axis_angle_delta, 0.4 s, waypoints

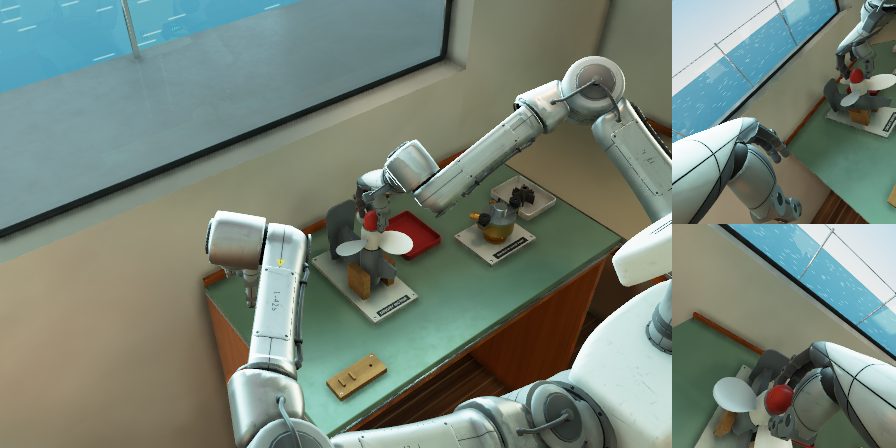R 658 57 217, -1 -1 -100, 99 -16 0, 42, tips 14 22 134, 26 80 135, 7 80 135, -11 45 69. L 581 397 302, 0 0 -100, -94 35 0, 59, tips 12 -13 134, 26 -89 136, 7 -89 136, -11 -44 71. Camera -140 721 1123, 61 -43 -66, -59 -80 -2

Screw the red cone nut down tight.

right position: 0.0 0.0 0.0; rotation: 0.02 0.01 1.00 48.9; thumb: 0.0 0.0 0.0; index: 0.1 0.0 0.0; middle: 0.0 0.0 0.0; ring: 0.0 -0.1 0.3
left position: -0.1 0.1 0.0; rotation: 0.08 -0.12 -0.99 0.5; gripper: 5.9; thumb: 0.0 0.0 0.0; index: 0.0 0.0 0.0; middle: 0.0 0.0 0.0; ring: 0.0 0.0 -0.1
